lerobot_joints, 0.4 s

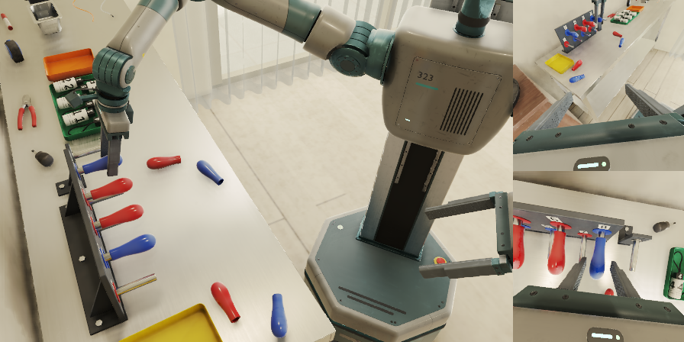R joints -15 112 1 92 -81 65 46, 526 -701 978, 19 -18 -96, -63 -77 2, 58. L joints 57 33 -30 125 -87 85 -7, 511 42 1068, 9 -79 -61, -100 -10 -1, 128. Torso joints 645. Camera 1086 -48 1748, -64 -29 -72, -42 91 0
{"right_j1.pos": -15.3, "right_j2.pos": 111.9, "right_j3.pos": 1.1, "right_j4.pos": 92.2, "right_j5.pos": -81.0, "right_j6.pos": 64.6, "right_j7.pos": 46.0, "right_grip.pos": 45, "left_j1.pos": 56.5, "left_j2.pos": 33.0, "left_j3.pos": -29.6, "left_j4.pos": 124.7, "left_j5.pos": -87.1, "left_j6.pos": 85.4, "left_j7.pos": -7.4, "left_grip.pos": 100, "t1.pos": 645.3}

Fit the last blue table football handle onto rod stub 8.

{"right_j1.pos": -3.2, "right_j2.pos": 111.9, "right_j3.pos": -6.2, "right_j4.pos": 99.9, "right_j5.pos": -82.5, "right_j6.pos": 68.0, "right_j7.pos": 50.0, "right_grip.pos": 45, "left_j1.pos": 56.5, "left_j2.pos": 33.1, "left_j3.pos": -29.5, "left_j4.pos": 124.7, "left_j5.pos": -87.0, "left_j6.pos": 85.4, "left_j7.pos": -7.4, "left_grip.pos": 100, "t1.pos": 645.3}
